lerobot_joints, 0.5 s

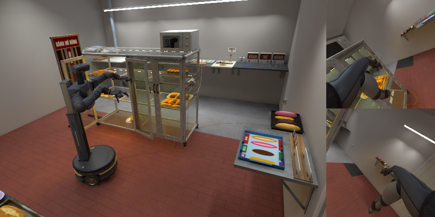R joints 104 68 -84 137 44 -76 74, 517 -227 228, 50 0 -87, 87 0 50, 96, tips 15 -12 123, 24 105 124, 6 106 125, -10 40 66, -22 39 60. L joints 99 73 -79 136 45 -72 69, 518 253 229, 50 0 -87, -87 0 -50, 68, tips 15 -5 124, 24 -88 126, 6 -88 125, -10 -40 66, -21 -39 60. Torso joints 646. Base. Camera 885 -2094 959, 1 91 -42, 100 -4 -5
{"right_j1.pos": 103.9, "right_j2.pos": 67.9, "right_j3.pos": -84.5, "right_j4.pos": 136.7, "right_j5.pos": 43.6, "right_j6.pos": -75.6, "right_j7.pos": 74.0, "right_grip.pos": 100, "right_thumb_x.pos": 15.1, "right_thumb_y.pos": -12.3, "right_thumb_z.pos": 123.0, "right_index_x.pos": 23.7, "right_index_y.pos": 105.4, "right_index_z.pos": 124.3, "right_middle_x.pos": 6.1, "right_middle_y.pos": 106.3, "right_middle_z.pos": 125.3, "right_ring_x.pos": -10.0, "right_ring_y.pos": 39.8, "right_ring_z.pos": 66.1, "right_little_x.pos": -21.5, "right_little_y.pos": 39.0, "right_little_z.pos": 59.7, "left_j1.pos": 99.3, "left_j2.pos": 72.9, "left_j3.pos": -79.3, "left_j4.pos": 135.9, "left_j5.pos": 45.2, "left_j6.pos": -72.2, "left_j7.pos": 68.6, "left_grip.pos": 70, "left_thumb_x.pos": 15.1, "left_thumb_y.pos": -5.5, "left_thumb_z.pos": 124.4, "left_index_x.pos": 23.8, "left_index_y.pos": -87.8, "left_index_z.pos": 125.6, "left_middle_x.pos": 5.8, "left_middle_y.pos": -88.4, "left_middle_z.pos": 125.3, "left_ring_x.pos": -9.8, "left_ring_y.pos": -40.2, "left_ring_z.pos": 66.4, "left_little_x.pos": -20.9, "left_little_y.pos": -38.8, "left_little_z.pos": 59.7, "t1.pos": 646.0, "forward.pos": 0.0, "left.pos": 0.0, "turn_left.pos": 0.0}

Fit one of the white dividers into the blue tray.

{"right_j1.pos": 104.0, "right_j2.pos": 67.8, "right_j3.pos": -84.5, "right_j4.pos": 136.7, "right_j5.pos": 43.6, "right_j6.pos": -75.7, "right_j7.pos": 74.1, "right_grip.pos": 100, "right_thumb_x.pos": 14.9, "right_thumb_y.pos": -12.0, "right_thumb_z.pos": 123.1, "right_index_x.pos": 23.7, "right_index_y.pos": 105.4, "right_index_z.pos": 124.3, "right_middle_x.pos": 5.4, "right_middle_y.pos": 106.3, "right_middle_z.pos": 125.3, "right_ring_x.pos": -10.1, "right_ring_y.pos": 40.1, "right_ring_z.pos": 66.9, "right_little_x.pos": -21.6, "right_little_y.pos": 39.1, "right_little_z.pos": 59.6, "left_j1.pos": 99.3, "left_j2.pos": 73.0, "left_j3.pos": -79.3, "left_j4.pos": 136.0, "left_j5.pos": 45.2, "left_j6.pos": -72.1, "left_j7.pos": 68.6, "left_grip.pos": 70, "left_thumb_x.pos": 15.3, "left_thumb_y.pos": -5.0, "left_thumb_z.pos": 124.3, "left_index_x.pos": 23.8, "left_index_y.pos": -87.1, "left_index_z.pos": 125.6, "left_middle_x.pos": 5.8, "left_middle_y.pos": -87.8, "left_middle_z.pos": 125.3, "left_ring_x.pos": -9.9, "left_ring_y.pos": -39.5, "left_ring_z.pos": 65.9, "left_little_x.pos": -21.4, "left_little_y.pos": -38.7, "left_little_z.pos": 59.5, "t1.pos": 646.0, "forward.pos": 0.0, "left.pos": 0.0, "turn_left.pos": -15.7}
